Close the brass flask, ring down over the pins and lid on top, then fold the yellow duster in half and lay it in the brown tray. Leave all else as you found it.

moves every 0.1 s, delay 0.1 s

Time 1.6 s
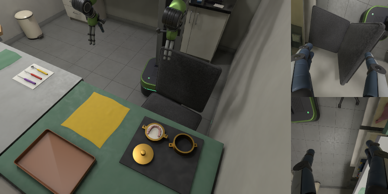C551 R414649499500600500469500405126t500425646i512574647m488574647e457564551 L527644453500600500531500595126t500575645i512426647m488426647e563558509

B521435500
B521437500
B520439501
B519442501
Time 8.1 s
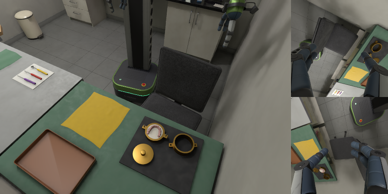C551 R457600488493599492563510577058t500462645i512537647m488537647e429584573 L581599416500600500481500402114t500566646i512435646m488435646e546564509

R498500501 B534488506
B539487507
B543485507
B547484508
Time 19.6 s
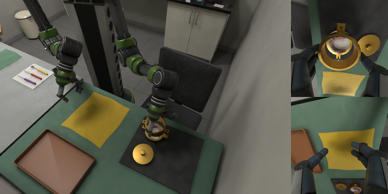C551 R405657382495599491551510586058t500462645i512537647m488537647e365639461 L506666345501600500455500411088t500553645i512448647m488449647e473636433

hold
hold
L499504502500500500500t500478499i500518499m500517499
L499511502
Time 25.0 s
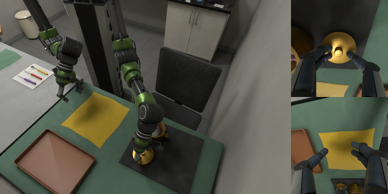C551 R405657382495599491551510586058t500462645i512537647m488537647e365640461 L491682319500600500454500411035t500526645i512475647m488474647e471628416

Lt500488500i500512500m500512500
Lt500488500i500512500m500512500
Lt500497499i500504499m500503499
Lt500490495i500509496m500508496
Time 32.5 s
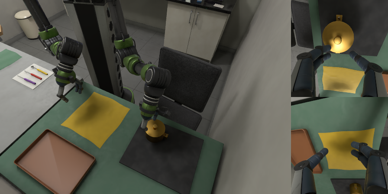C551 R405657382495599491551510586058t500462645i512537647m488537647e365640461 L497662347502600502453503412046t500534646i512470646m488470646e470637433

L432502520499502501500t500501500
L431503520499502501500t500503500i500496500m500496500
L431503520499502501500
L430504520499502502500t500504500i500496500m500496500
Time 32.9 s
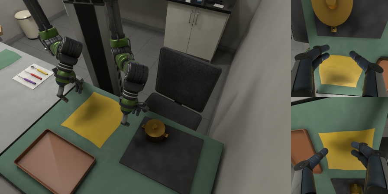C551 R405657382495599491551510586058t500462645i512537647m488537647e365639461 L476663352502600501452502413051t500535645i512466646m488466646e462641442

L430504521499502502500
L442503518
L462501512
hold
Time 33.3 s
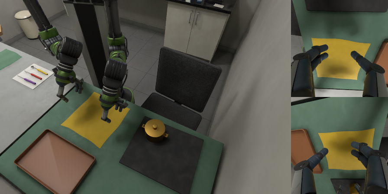C551 R405657382495599491551510586058t500462645i512537647m488537647e366639461 L456664358501600500450501414057t500538645i512464646m488464646e456644451

hold
hold
hold
hold
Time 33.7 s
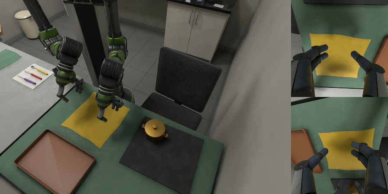C551 R405657382495599491551510586058t500462645i512537647m488537647e366639461 L453664359500600500450500414058t500538645i512463646m488463646e455644453

hold
R500514503502502499500 L500510501500498500500
R502529505503504498500 L500521501500496500500
R503542507504505497500 L500530501500494499500
R503546507505505496500 L500532501500494499500
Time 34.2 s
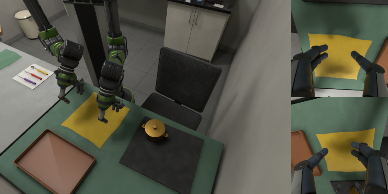C551 R405662383496600494553508584058t500462645i512537647m488537647e365640461 L453668359500600501452500412058t500538645i512463646m488463646e455644454

R503548508505505496500 L501533501501493499500
R502548508505506496500 L501533501501493500500
R502543506504505497500 L501531501500494500500
R501536505 L500528501500496500500
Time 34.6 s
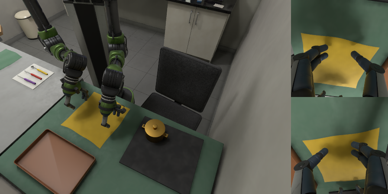C551 R407677385499600499558501581058t500462645i512537647m488537647e363641464 L454679359500600502458502409058t500538645i512463646m488463646e454644457

R501529503502502498500 L499524501
R500523503501501499500 L499520501
R499515502 L499513501
hold
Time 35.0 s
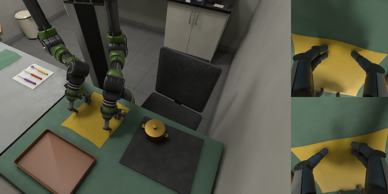C551 R407686385501600502560498580058t500462645i512537647m488537647e362641464 L454686359500600502461502408058t500538645i512463646m488463646e454645459

hold
L500502502
hold
Rt500500501
hold
R499502501t500499501 L500501501
Rt500504500i500496500m500496500 Lt500496500i500504500m500504500
Rt500505500i500495500m500495500 Lt500495500i500505500m500505500
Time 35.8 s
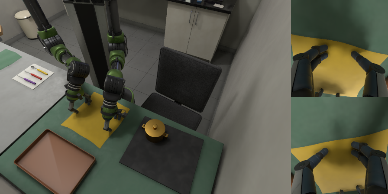C551 R407687385501600501560499580058t500463645i512537647m488537647e362641465 L454687359500600501461501408058t500538645i512463646m488463646e454645460

Rm500495500
Rt500501500i500495500m500495500 Lt500495500i500505500m500505500
Ri500495500m500495500 Lt500495500i500505500m500505500
Ri500495500m500495500 Lm500505500
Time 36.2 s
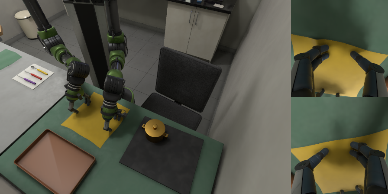C551 R407687385501600501560499580053t500464645i512535647m488532647e362641465 L454687359500600501461501408053t500536645i512466646m488467647e454645459

Rt500501500i500495500m500495500 Lt500495500i500505500m500505500
Rt500501500i500495500m500495500 Lt500495500i500505500m500505500
Rt500501500i500495500m500495500 Lt500495500i500505500m500505500
Rm500495500 Lt500495500i500505500m500505500
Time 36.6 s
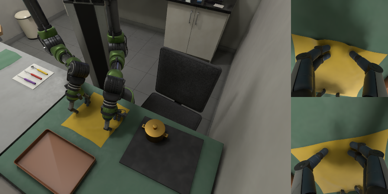C551 R407687385501600501560499580051t500462645i512533647m488527647e362641464 L454687359500600501461501408046t500533646i512470646m488470647e454645459

Rt500501500i500494500m500495500 Lt500495500i500505500m500506500
Rm500495500 Lt500495500i500505500
Rt500500501i500499500m500495500 Lt500495500i500505500m500503500
Rm500495500 Lt500494500i500505500m500501499
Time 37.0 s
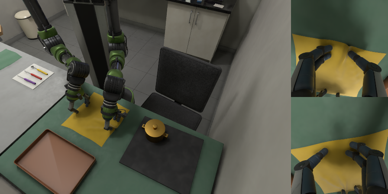C551 R407687386501600501560498580048t500462645i512533647m488521647e362641464 L454687359500600501461501408040t500530646i512475647m488472647e454645459

Rm500495500 Li500505500
Rm500495500 Lt500494500i500505500
Rm500495500 Lt500494500i500505500
Rt500499500m500494500 Lt500493499i500506499
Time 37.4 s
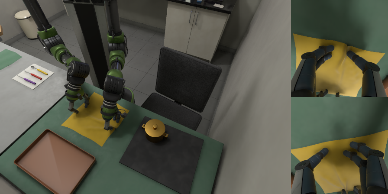C551 R407687385501600501560499580045t500463646i512534647m488515647e362641464 L454687359500600501461501408034t500527646i512479647m488473646e454645459

Rm500494500 Lt500493499i500506499
Rm500494500 Lt500493499i500506499
Rm500494500 Lt500494499i500505500
Rm500498499 Lt500494499i500505500
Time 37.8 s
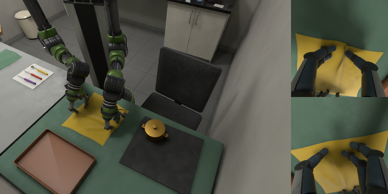C551 R407687386501600501560499580043t500462646i512533647m488510647e362641464 L454687359500600501461501408027t500523646i512484646m488473646e454645459

Rt500512498i500491498m500490496 Li500504500
Rt500524494i500482495m500483491 Lt500495500i500505500
Rt500532489i500476492m500478488 Lt500495500i500502500
Rt500525490i500476493m500482491 Lt500495500i500499500
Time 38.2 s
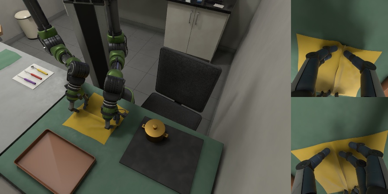C551 R407687386501600501560498580025t500473644i512528646m488501644e362641464 L454687359500600501461501408021t500518645i512487647m488473646e454645459

Rt500516494i500484496m500485494 Lt500495500
Rt500515495m500484494 Lt500494500i500501500
Rt500516494i500495500 Lt500494500i500501500
Rt500518493i500496500 Lt500493499
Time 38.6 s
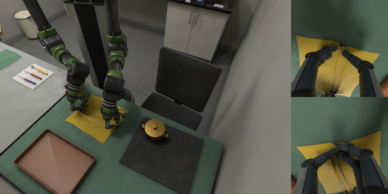C551 R407688385501600502560498580000t500485641i512504639m488495642e362641465 L454687359500600501461501408018t500515646i512486647m488473646e454645459

Rt500518492i500496499m500484491 Lt500493499
Rt500518492i500495499 Lt500493499
Rt500518491 Lt500494499
Rt500519491i500495498 Lt500494500
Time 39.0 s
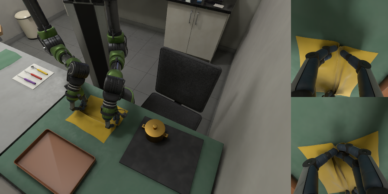C551 R407687385501600501560498580000t500487641i512502640m488495644e362641465 L454687359500600501461501408013t500509646i512486647m488473646e454645459

Lt500494500
Lt500498499i500501500
R500500501 Lt500487493i500510496m500510498
Lt500477486i500519492m500518495
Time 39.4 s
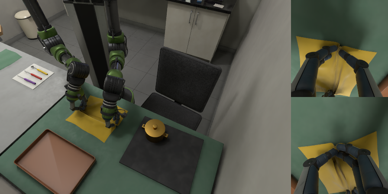C551 R407687385501600501560498580000t500487641i512501640m488496644e362641465 L454687358500600501461501408010t500506647i512486647m488473646e454645459

Lt500473482i500523489m500523492
Lt500476483m500516494
Li500523490
hold
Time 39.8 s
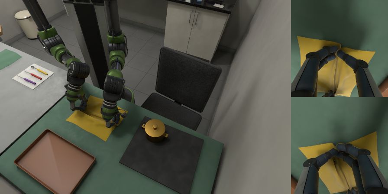C551 R407687386501600501560498580000t500487642i512501640m488496644e362641465 L454687359500600501461501408000t500501644i512488646m488483644e454645459

R500498501 L500499502
R500491501 L499492502
R501483500 L498484502
R501476500i500495498 L498476502t500476484
R501475500 L498474502
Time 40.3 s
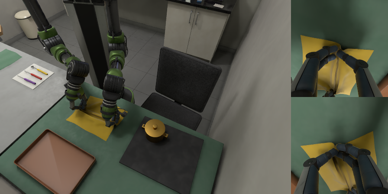C551 R407684385501600501560498580000t500488641i512501640m488496645e362641464 L453685359500600502461502408000t500501643i512488646m488484643e454645459

R501481500 L498480502
Li500524489
L499495501
R499498501
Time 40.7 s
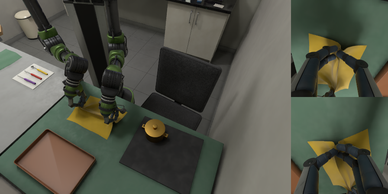C551 R408679385501600501560498580000t500488641i512501640m488496645e363641463 L453679360500600502461502408000t500501643i512488646m488484643e454645458

hold
R499499501
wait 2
R499499500
R499500500 L499500501
hold
R499500500
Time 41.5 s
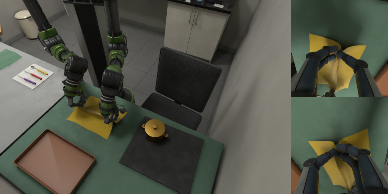C551 R408679385501600502560498580000t500488641i512501640m488496645e363640463 L453679359500600502461502408000t500501643i512488646m488484643e454644458

hold
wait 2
R497485497499498500500 L497485497499501500500
R495470493498496501500 L495470493498502500500
R493458489497495501500 L493458489497503501500
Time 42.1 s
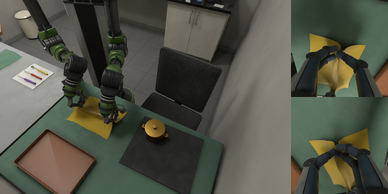C551 R407677384501600501559499581000t500488641i512501640m488496645e363640463 L453677359500600501460501408000t500501643i512488646m488484643e454644458

R492455487497494502500 L492455487497504501500
R489457484497495502500 L490456484497504501500
R487461480497495502500 L487461481498504501500
R483468475498496502500 L483468475498504502500
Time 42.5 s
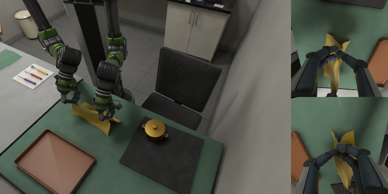C551 R405663380499600498554502584000t500488641i512501640m488496645e365639460 L450664354499600498457498410000t500501643i512488646m488484643e455644451

R480475469498496502500 L479475470498503502500
R476483462497497502500 L475483464497503502500
R472490457497498502500 L472489460497502501500
R470494454496498501500 L469493456496502501500
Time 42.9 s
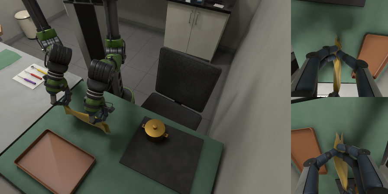C551 R398656369497600496551505586000t500488641i512501640m488496645e366637454 L444656344497600496454495412000t500501643i512488646m488485643e454641441

R469497453497498501500 L467495455496501502500
R470499454497498501500 L468499456496501502500
R471503456496499502500 L470502458496501502500
R475508460496499502500 L474508461
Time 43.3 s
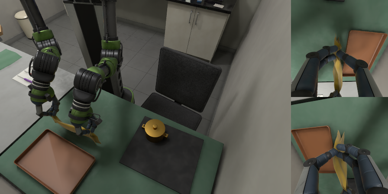C551 R389655354496600493549508587000t500488641i512501640m488496645e365634446 L434655330496600493452491412000t500501643i512488646m488485643e451637429

R478514464 L477513465497501502500
R481519468497499501500 L480518469497501502500
R482522471496500501500 L483522472496500502500
R484523473496500502500 L484523473496500501500
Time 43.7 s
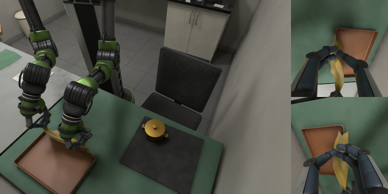C551 R382660342494599490548512587000t500488641i512501640m488496645e363632441 L426660318494599490452488413000t500501643i512488646m488485643e448633422

R484524474496500502500 L484525473496500501500
R484525474 L484524473496500501500
R484525473497500501500 L485525473496500502500
R484525473496500501500 L485525473
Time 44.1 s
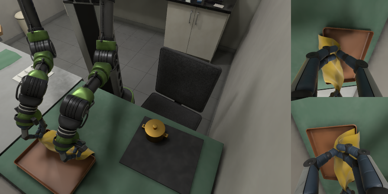C551 R377668333492599487548515587000t500488641i512501640m488496645e362630437 L421668309493599487452485414000t500501643i512488646m488485643e447630417

R485525473496500501500 L485525474497500502500m500512496
R484525474496500502500 L484524474497500502500
R484525474 L484525474496500502500
R485525474497500501500 L484525474
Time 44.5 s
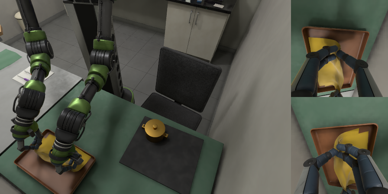C551 R372676324490598484548519586000t500488641i512501640m488496645e361627433 L416676300491598484452482414000t500501643i512488646m488485643e445626411

R485523475497500501500 L486523475496499501500
R489517482497500501500 L490516483
hold
Rm500482489 L498502498
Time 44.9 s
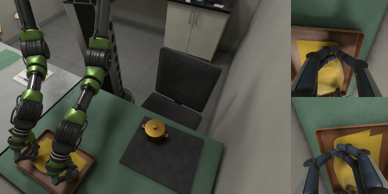C551 R368683316489598481547522585000t500488641i512501640m488496645e360623426 L412683293489598481453478414000t500501643i512488646m488485643e442619403

hold
hold
hold
Rm500483489 Lt500477485
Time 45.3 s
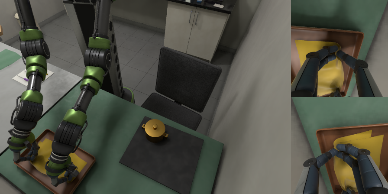C551 R367684316489597480547523585000t500488641i512501640m488496645e360622426 L412684292489597480453478415000t500501643i512488646m488485643e442618403

Rt500512495i500501501m500492494 Lt500487491i500516493m500508498
Rt500500501i500511504m500510500 Lt500506499i500502498m500500501
Rt500491504i500519506m500521502 Lt500519502i500493500m500495503
Rt500487504i500518505 Lt500521503i500490501m500493503
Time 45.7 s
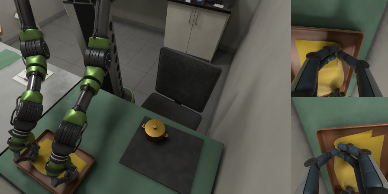C551 R367684316489597480547523585000t500489642i512507643m488502645e360622426 L412684292489597480453478415000t500504643i512489645m488485644e442618403

Rm500518502
Rt500496501i500504501m500509501 Lt500506501m500498501
Rm500504500
R500497501t500498500i500502500m500503500 L499496501t500502500i500498500m500498500
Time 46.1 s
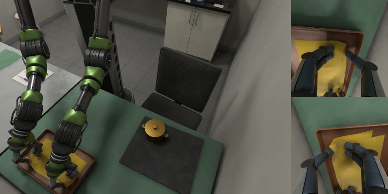C551 R367684316489597480547523585027t500477645i512521647m488521647e360622426 L412684292489597480453478415026t500522646i512479647m488479647e442618403

R500486501m500502500 L499485501i500498500
R500473502t500497500i500504500m500504500 L499473502t500503500i500497500m500497500
R500463505 L500463505i500497500m500497500
R501459510t500496500i500504500m500504500 L501460510t500503500i500497500m500497500
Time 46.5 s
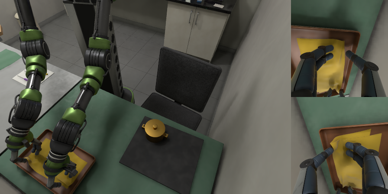C551 R367679316489597480547523585032t500475645i512524647m488524647e360623426 L412679292489597480453477415031t500525646i512477647m488477647e442619403

R503461523t500497500 L503460523t500503500i500497500m500497500
R505463537t500496500i500504500m500504500 L505463537t500503500i500497500m500497500
R507467550 L507466550t500503500i500497500m500497500
R508468558t500496500i500504500m500504500 L509468558t500503500i500497500m500497500
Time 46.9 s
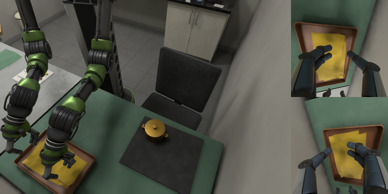C551 R369667323489597480547523585040t500471645i512528647m488528647e360627431 L413667299489597480453477415038t500528646i512473647m488473647e443624409

R509469562 L509469562t500504500i500496500m500496500
R509470563t500496500i500504500m500504500 L509470564
R509470563 L509470564501501500500t500503500i500496500m500496500
R508472561 L509472561
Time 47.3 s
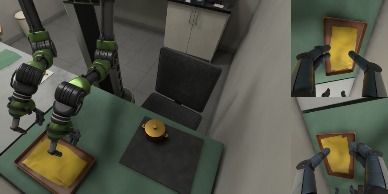C551 R372657342489597479547523585048t500467645i512532647m488532647e359635444 L416657318489597479453477415046t500532646i512469647m488469647e445634423

R506480545 L507479545
R503488527
R501495511
hold
